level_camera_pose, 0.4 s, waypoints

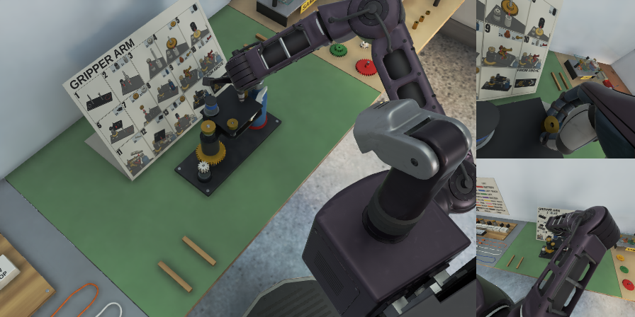R 10 844 716, 1 100 0, 10 0 100, 22, tips 13 21 104, 21 56 105, 5 56 105, -8 35 47, -18 35 43. Base. Camera 1022, 0 85 53, 100 0 0
R502711429501600500510500600022t500500500i500500500m500500500r500500500l500500500 B500500500

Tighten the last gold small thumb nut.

R503711429500600500433500574027t499499500i500503500m500503500r500500502l500499501
